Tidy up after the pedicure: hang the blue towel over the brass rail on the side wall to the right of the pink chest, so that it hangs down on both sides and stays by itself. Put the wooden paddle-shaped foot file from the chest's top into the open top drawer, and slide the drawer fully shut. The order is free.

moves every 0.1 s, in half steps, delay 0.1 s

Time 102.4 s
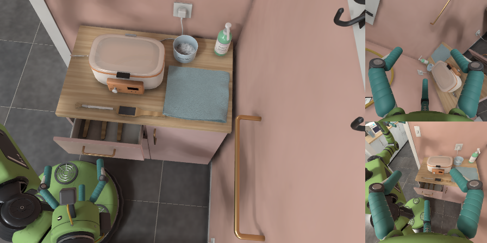C567 R455656280480535592587462533102e476705221 L399648389593527477468538413102e338700417

hold
R499508502499502502500
R497524505498504504495
R493550512498508508500
R489580521495512513497
R496604525495514518500e488598535
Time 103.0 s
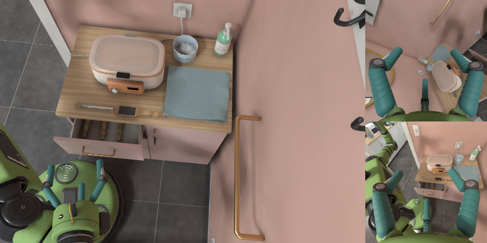C567 R454661281482535592588465531095e477708223 L399648389593527478468538413102e338700417

R507618524493516521496e466614516
R526620519493518521500e442620494
R546620511491518520497e424614477
R560618507490518519500e410602465
R567618506490516519496e401586456
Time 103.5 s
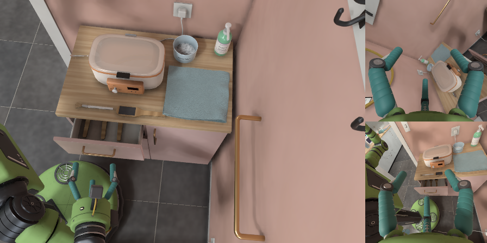C567 R459685286488537592596480521086e469731226 L399648389593528477468538413102e338700417

R564620512491518520500e400576467
R559624516491518520496e402566470
R551628523491520520500e406560481
R544628528491520520497e412554494
R535628532491520520500e417554510
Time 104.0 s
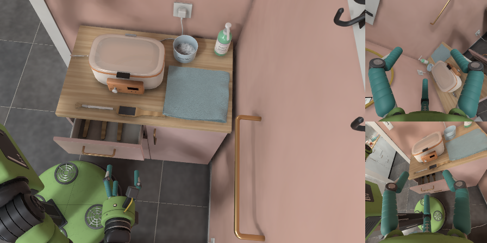C567 R472713290494541591600497508074e445750220 L399648389593528477468538413102e338700417

R526630537490520522496
R516630543490520522500
R506630548490520522496
R495626552491520520500
R485624553491520520497
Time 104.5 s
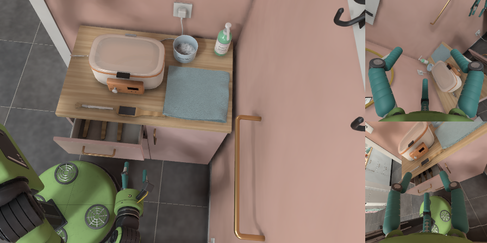C567 R476740298500546589599513494066e428760224 L399648389593528478468538413102e338700417

R472622556492518519500
R462618554494518520496e407528539
R448614554494516520500e399522541
R439610554494516520500e394516541
R428604550493516517500
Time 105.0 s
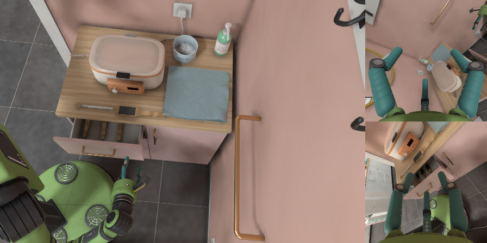C567 R469763308503550587595525482059e413765230 L399648389593528478468538413102e338700417

R418598542493516517496
R406588531494514515500
R396578521495512513500
R388572515493510512500
R382568512493510512495
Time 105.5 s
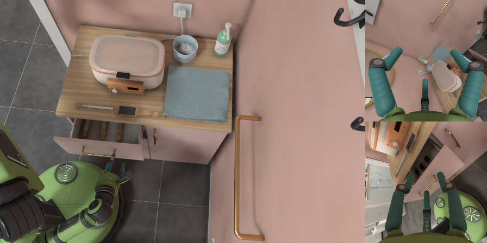C567 R450782316506554584589535471055e388763236 L399648389593528478468538413102e338700417

R387570512496510512500
R393570513496510512500e412440494
R413574522e445458498
R440576531497504505500e478484502
R469580540e512510504
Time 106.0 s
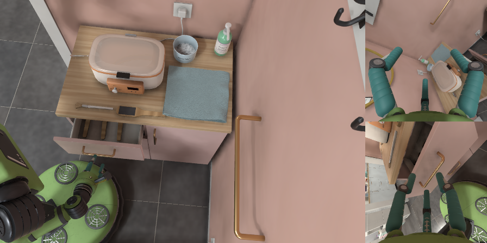C567 R428799320508557582584540464050e366751237 L398648389593527478468538413102e338700417

R489578546e531528510
R498568542499500502500
R501552532
R501532519
hold
